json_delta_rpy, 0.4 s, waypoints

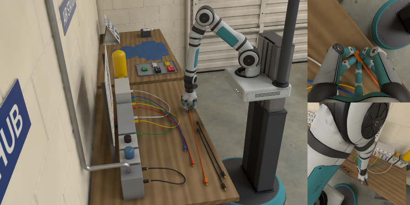R 381 -171 17, -3 -21 -98, 9 97 -21, 26, tips 0 -25 146, 14 -4 142, 10 15 144, -11 15 144, -14 -4 142. Base. Camera 805 1659 1118, -9 -87 -49, -99 13 -5

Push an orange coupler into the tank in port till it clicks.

{"arm": {"position": {"x": 0.9, "y": 5.2, "z": 8.8}, "rotation": {"roll": -23.5, "pitch": 2.0, "yaw": -0.4}, "grip": 0.03, "thumb": {"thumb_x": 0.0, "thumb_y": 7.8, "thumb_z": -2.7}, "index": {"index_x": -2.8, "index_y": 0.6, "index_z": -0.8}, "middle": {"middle_x": -3.9, "middle_y": -5.8, "middle_z": -2.9}, "ring": {"ring_x": 3.9, "ring_y": -4.8, "ring_z": -1.9}, "little": {"little_x": 1.6, "little_y": 0.4, "little_z": 0.0}}}
